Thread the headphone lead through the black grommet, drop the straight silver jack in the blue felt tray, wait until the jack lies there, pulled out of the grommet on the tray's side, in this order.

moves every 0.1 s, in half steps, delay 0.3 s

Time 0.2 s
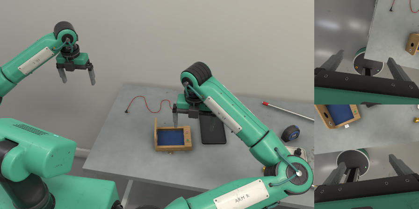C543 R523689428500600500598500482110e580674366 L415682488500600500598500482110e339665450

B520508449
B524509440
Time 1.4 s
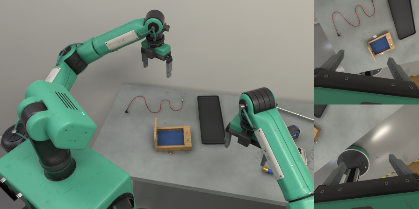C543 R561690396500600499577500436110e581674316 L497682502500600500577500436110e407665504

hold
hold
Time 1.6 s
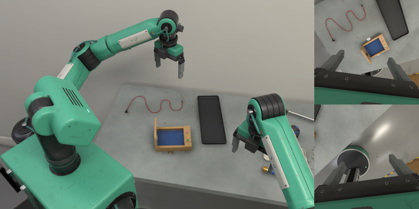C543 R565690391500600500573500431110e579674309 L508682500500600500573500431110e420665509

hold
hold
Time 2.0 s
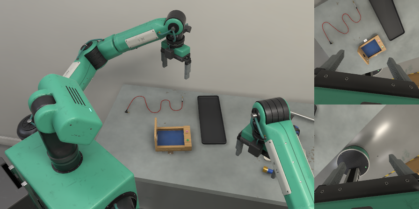C543 R566689388500600500571500429110e578674304 L512682499500600500571500429110e427665511

L501524520500488500460e488488502
L505542537500482500460e486482502
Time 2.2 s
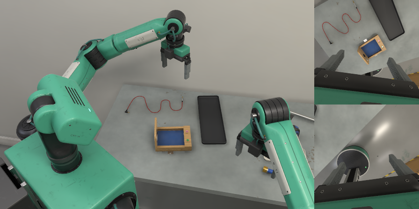C543 R566689388500600500571500429110e578674305 L512682499500600500571500429110e427665511

L509558550500476500460e486484502
L512568560500470500477e490498503
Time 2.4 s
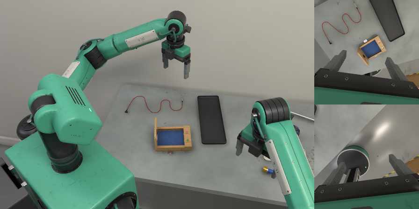C543 R566690388500600499571500429110e578674305 L512684500500600500573500431089e427665511

L511572564500466498500e499518504
L511578566500466498500e510530503
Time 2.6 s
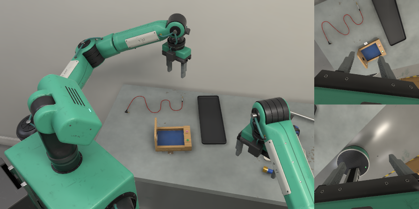C543 R566689388500600499571500429110e578674305 L513689505500600500578500437049e425663512

L513580564500468500500e514538500
L512582558500470500500
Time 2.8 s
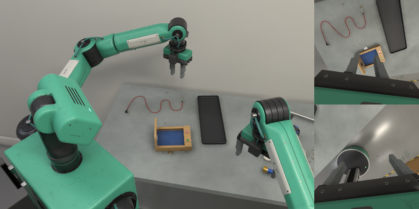C543 R566689388500600500571500429110e578674305 L515699514500600500586500449036e423663512

L510584554500470498500
L509588550500474498500
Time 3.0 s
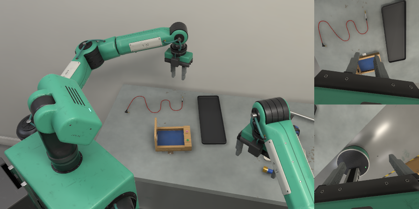C543 R566690388500600499571500429110e578674305 L517708521500600500592500460036e424667512

L508590546502478500500
L507594537502482500500
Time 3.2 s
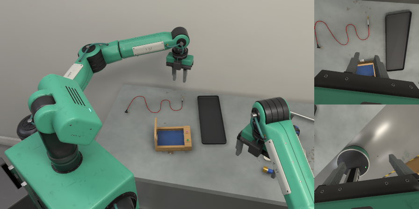C543 R566690388500600499571500429110e578674305 L518715525499600499595500468036e425669512

L506596531500484500500
L505588523500488498500
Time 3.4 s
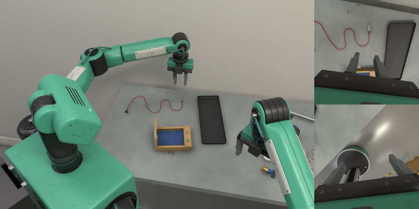C543 R566689388500600499571500429110e578674305 L519725531500600499597500477036e426674512

L502578516502492498500
L501558510
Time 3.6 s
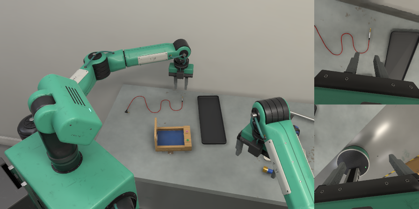C543 R566689388500600499571500429110e578674305 L520735535499600500599501484036e428679512

L499538504500498500500
L498518502
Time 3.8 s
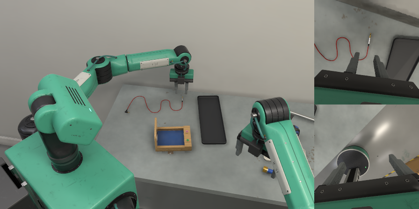C543 R566690388500600499571500429110e578674305 L520745537500600499599500488036e430684511

hold
L498498500
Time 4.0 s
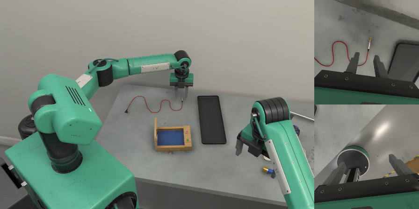C543 R566689388500600499571500429110e578674305 L521751538500600500599500489036e432688510

hold
hold
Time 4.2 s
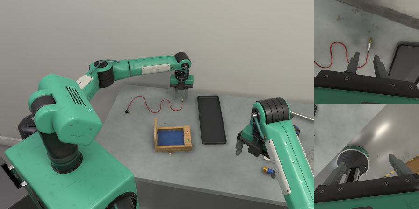C543 R566689388500600499571500429110e578674305 L520752539499600500599501489036e432688510

hold
L496496497
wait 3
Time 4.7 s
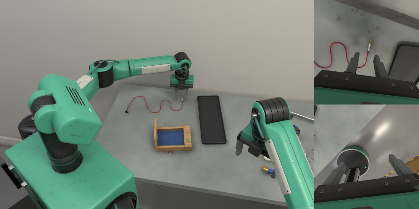C543 R566689388500600499571500429110e578674305 L521752538500600500599500489036e432688510

L500508498500498498500
L503520496
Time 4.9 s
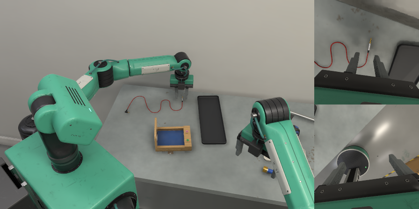C543 R566689388500600499571500429110e578674305 L520752538500600500599500489036e431688510

L503530496
L500530498
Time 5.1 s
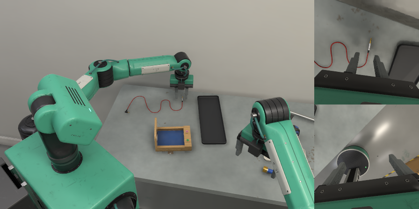C543 R566689388500600499571500429110e578674305 L520752538500600500599500489036e431688510

L498522500
L498514500
